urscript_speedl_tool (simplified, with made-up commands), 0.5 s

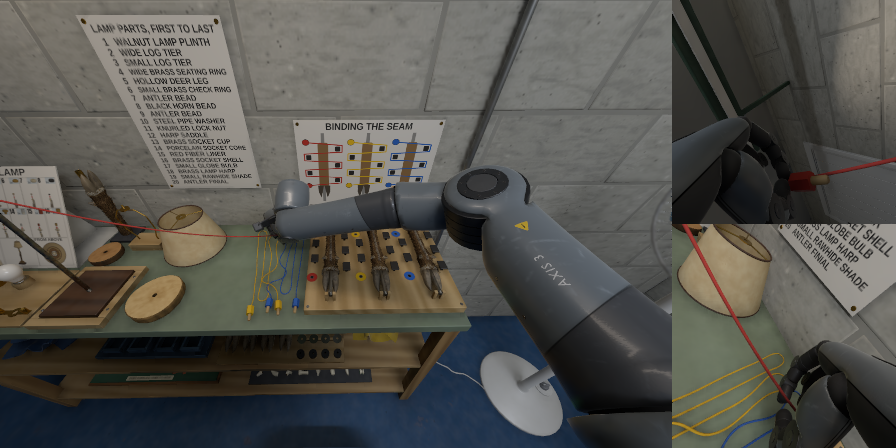R -171 467 492, 0 100 1, -60 -1 80, 0, tips 18 33 108, 25 55 109, 6 44 75, -13 40 67. L -764 -299 76, -93 8 37, -17 79 -59, 0, tips 18 -39 107, 24 -52 109, 6 -45 64, -14 -43 57. Base. Head 0 40. Camera 1285, 0 64 77, 100 0 0

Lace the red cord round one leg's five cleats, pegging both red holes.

right: speedl(in_tool([-0.014, -0.007, -0.014, 0.00, -0.02, 0.02]), a=5)
right: rq_move(255)
right: set_thumb([0.000, 0.016, 0.000])
right: set_index([-0.001, -0.012, -0.002])
right: set_middle([0.000, 0.000, 0.000])
right: set_ring([0.000, 0.000, 0.000])
left: speedl(in_tool([0.043, -0.022, -0.001, 0.02, 0.06, 0.05]), a=5)
left: rq_move(254)
left: set_thumb([0.000, 0.000, 0.000])
left: set_index([0.000, 0.000, 0.000])
left: set_middle([0.000, 0.000, 0.000])
left: set_ring([0.000, 0.000, 0.000])
set_base([0.000, 0.000, 0.000])
set_head([0.00, 0.00])
